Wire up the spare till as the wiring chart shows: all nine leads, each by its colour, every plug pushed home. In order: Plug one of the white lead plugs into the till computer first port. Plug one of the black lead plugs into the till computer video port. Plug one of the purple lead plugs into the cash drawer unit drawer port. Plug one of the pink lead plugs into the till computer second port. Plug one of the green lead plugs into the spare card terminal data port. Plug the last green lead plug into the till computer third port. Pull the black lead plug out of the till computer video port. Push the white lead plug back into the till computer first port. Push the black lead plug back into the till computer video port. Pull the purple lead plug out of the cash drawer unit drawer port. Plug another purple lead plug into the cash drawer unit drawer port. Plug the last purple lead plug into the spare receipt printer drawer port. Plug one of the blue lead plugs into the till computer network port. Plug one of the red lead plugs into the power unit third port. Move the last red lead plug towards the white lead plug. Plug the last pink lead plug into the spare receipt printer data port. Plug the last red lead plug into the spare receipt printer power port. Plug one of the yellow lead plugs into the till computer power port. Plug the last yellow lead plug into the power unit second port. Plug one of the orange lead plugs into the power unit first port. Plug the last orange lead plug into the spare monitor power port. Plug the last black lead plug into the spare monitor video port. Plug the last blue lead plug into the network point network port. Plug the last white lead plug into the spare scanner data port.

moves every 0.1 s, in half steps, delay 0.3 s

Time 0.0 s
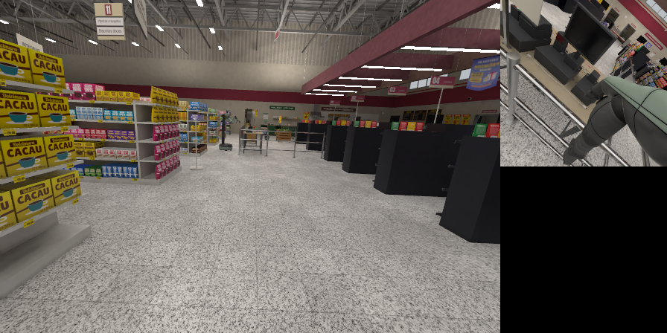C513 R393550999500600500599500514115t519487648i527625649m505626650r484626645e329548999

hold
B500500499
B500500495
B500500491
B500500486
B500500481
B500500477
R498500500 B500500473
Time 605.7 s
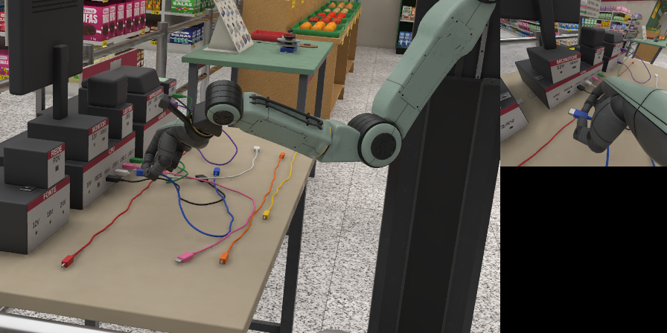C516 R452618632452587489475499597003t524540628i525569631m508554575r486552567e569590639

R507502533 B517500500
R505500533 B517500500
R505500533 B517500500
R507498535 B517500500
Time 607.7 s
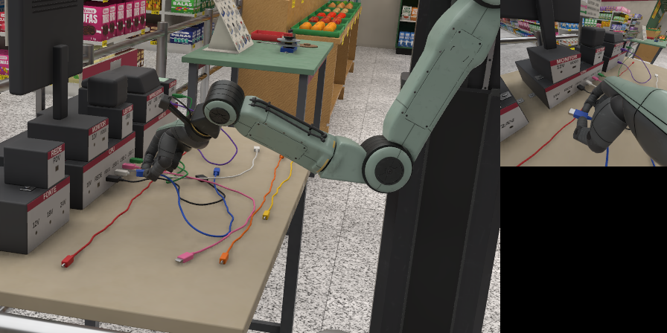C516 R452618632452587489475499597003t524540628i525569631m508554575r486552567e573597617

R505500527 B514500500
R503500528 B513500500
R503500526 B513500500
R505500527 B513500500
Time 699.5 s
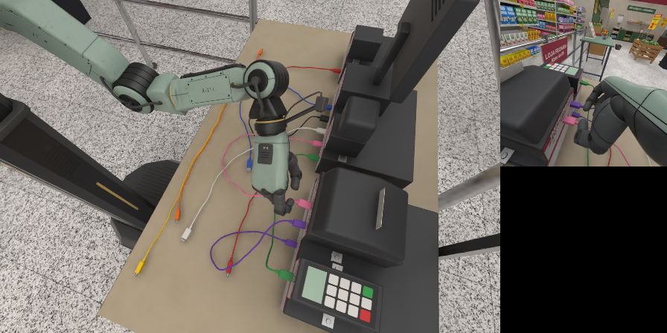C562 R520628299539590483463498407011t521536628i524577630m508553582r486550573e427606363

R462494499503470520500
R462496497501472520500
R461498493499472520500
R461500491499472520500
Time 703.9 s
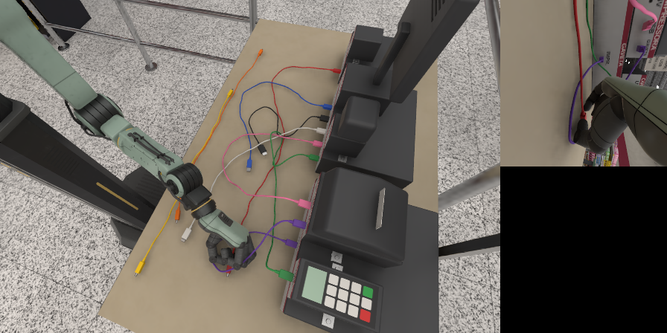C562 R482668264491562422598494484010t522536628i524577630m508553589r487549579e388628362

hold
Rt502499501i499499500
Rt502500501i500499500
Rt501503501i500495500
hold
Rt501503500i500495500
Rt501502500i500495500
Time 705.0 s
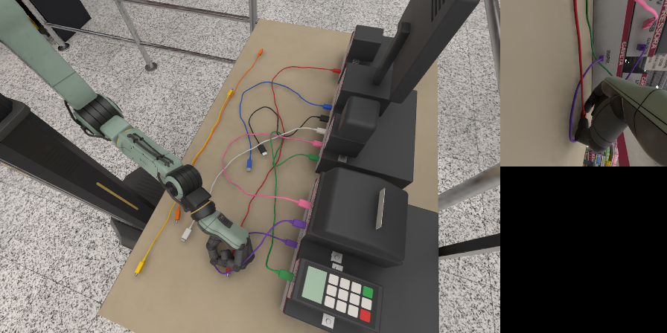C562 R482668263491562422599494484003t521540628i524571631m508553589r487549579e388627362

Rt502511495i502488494m500500497r500500498
Rt503519489i504481488m500500496r500500496
Rt503521488i504480487
Rm500500496r500500497
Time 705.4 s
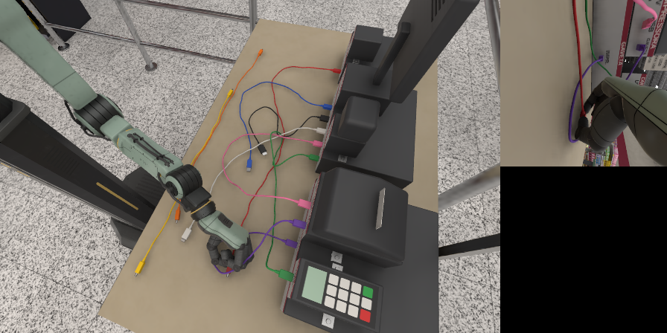C562 R482668263491562422598494484000t522542629i525569631m508553589r487549579e388627362

Rm500500496r500500497
Ri504479487m500500496r500500497
Rm500500496r500501497
Rm500500496r500501497
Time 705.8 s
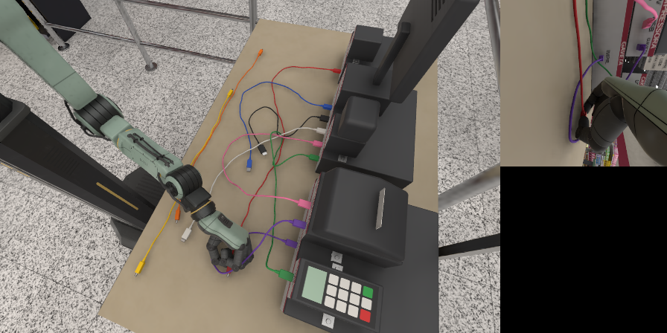C562 R482668263491562422598494484000t522543628i525569630m508553584r487549575e388627362

hold
R496508502m500500497r500501497
R497504514
R496498528m500501498r500501498
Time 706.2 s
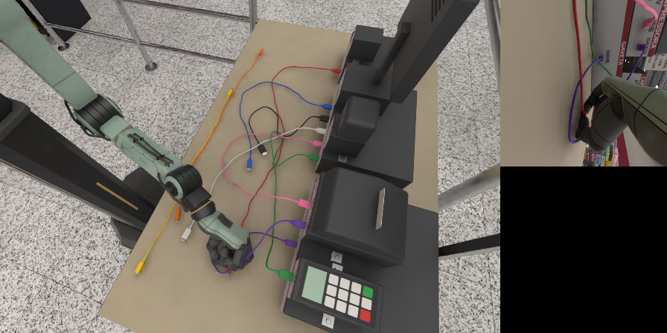C562 R482668263491562422598494484000t522543628i525568631m508553579r487550571e388627362

R491490545
R488480559
R480466565t503519489i503481488r500501499
R478454564t504521488i504479487
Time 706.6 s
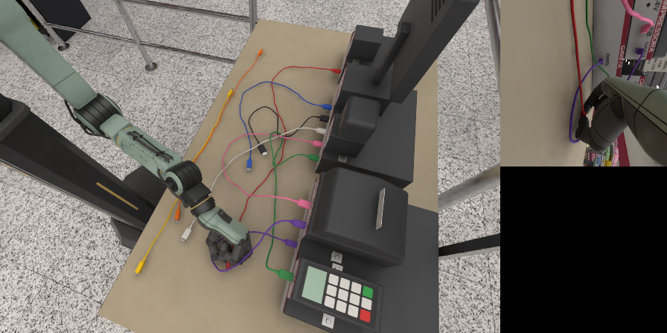C562 R481667267491562422599494484000t522542628i525568631m508553576r486551568e387628363

R487450541
R499448516500498500500t503521488
R507448510500486500500
R509448513500474500500t504520489i504481487
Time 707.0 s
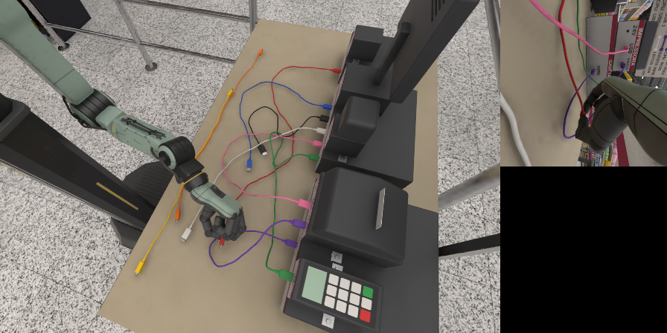C562 R477659281491562422599494484000t522542629i525568631m508554576r486552567e379631371

R509448517500470500500t503516491i503484490m500501499
R511450519500468500500t504518490i504482488
R515456521500466500500t504520488i504480487
R520460523500464500500t504521488i504479486
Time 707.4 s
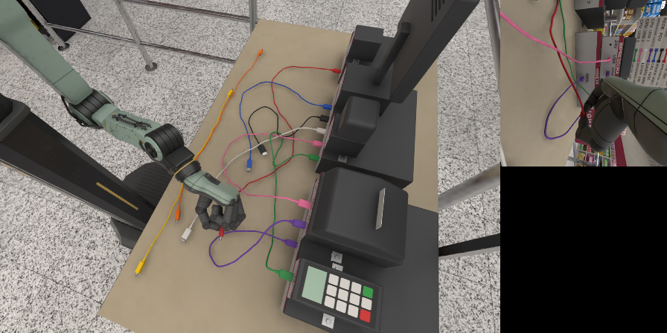C562 R479648284502562421600494498000t521542629i525568631m508554576r486552567e377632372

R524462524500464498500
R526462526500466498500m500499500
R526466528500466500500
R530470528500466500500
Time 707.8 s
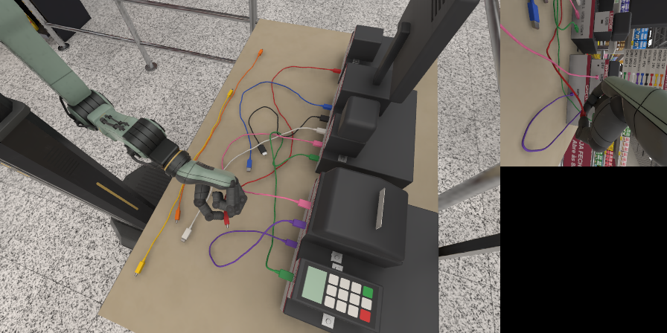C562 R483638289523561424597494524000t522542629i525568631m508555575r486552567e377632370

R532474528500464498500
R532478528500464498500
R536480528502466500500
R538484527502466500500
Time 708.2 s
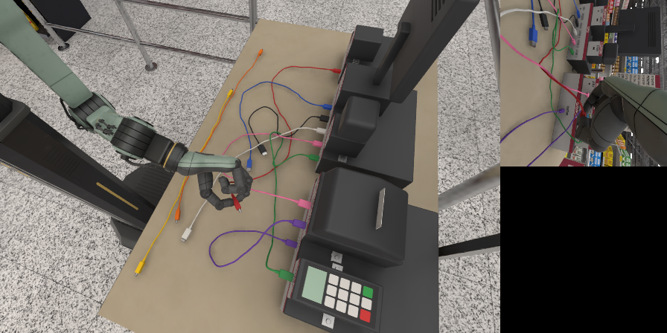C562 R490630296542560432587494549000t522542629i525568631m508554575r486552567e380630367

R540484525500464498500
R540488523500464500500
R542492523502466500500
R544494521502466500500
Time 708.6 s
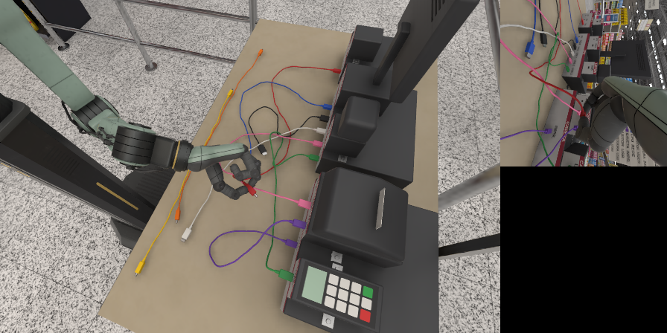C562 R499626303559560446571493570000t522542629i525568631m508554575r486552567e386628361

R545498517502464500500
R549502515500466498500
R555508510500470498500
R557514506502476500500
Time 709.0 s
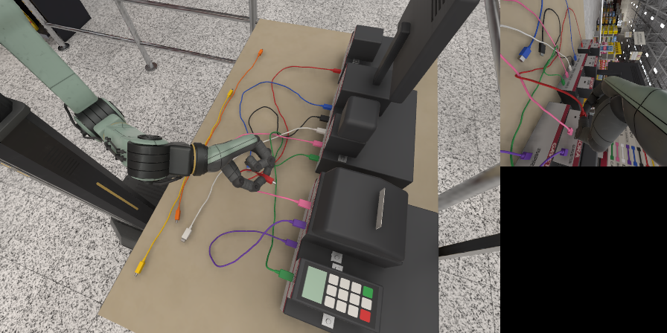C562 R509624309572559464550493586000t522542629i525568631m508554575r486552567e394623354

R554520500502486500500
R548522495500496500500
R526512496
R506502500
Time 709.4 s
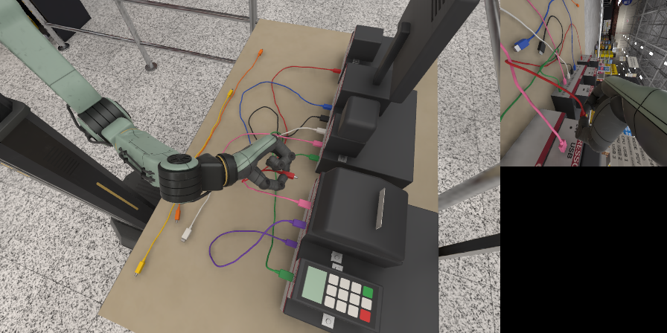C562 R522627312578559480531492595000t522542629i525568631m508554575r486552567e405615346

R498500500t504520489i504481487
Rt503516492i503484490m500501499r500500499
R500502500498500500500t502511494i502488493r500501498
R502510500490502505500t502510495i502490494r500500499
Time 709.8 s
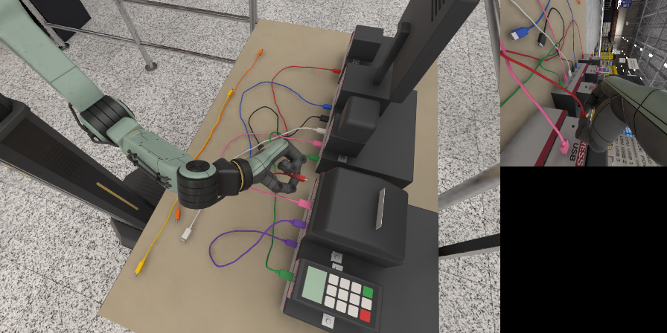C562 R527629311578559480530492595000t522542629i525568631m508554575r486552567e410612344

R506518500480502507500
R506520500476502508500m500499501r500500501
R508520499479504509500t502511494i502489493r500500501
R510518497482502507500t502510495i502490494
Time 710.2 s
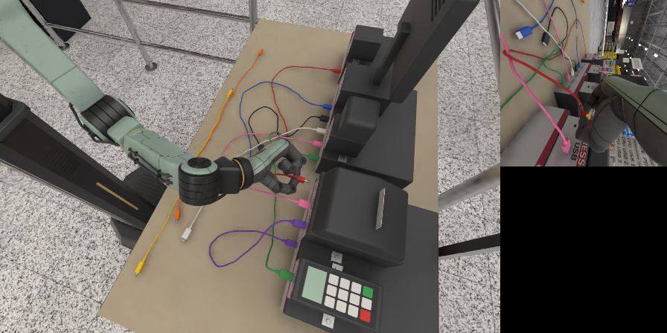C562 R527631311577559476531498595000t521542629i524568631m508555574r486552566e410612345

R512514495488502505500t502512494i502488493
R512508495t502510495i502490494
R512502497
R510500497
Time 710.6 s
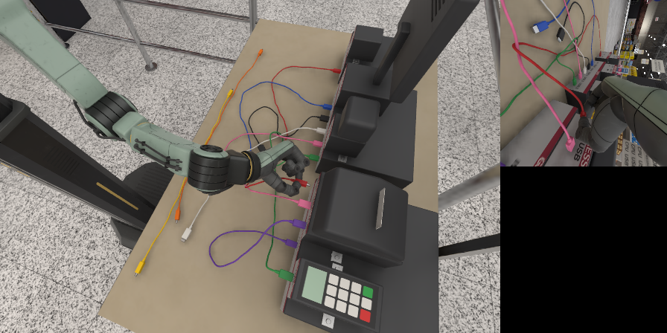C562 R529635310573559466532514594000t521542629i524568631m508554575r486552567e411612347

R508500497
R506500498
R506500498
hold
